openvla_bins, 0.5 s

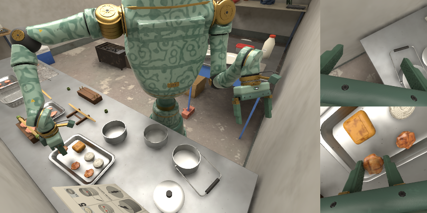R -447 197 750, 3 75 66, 62 51 -60, 37. L 341 40 595, 16 98 12, -97 18 -15, 110. Base. Camera 699, -2 -75 -66

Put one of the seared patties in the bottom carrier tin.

205 106 99 127 127 127 71 128 128 128 128 128 128 255 128 128 128
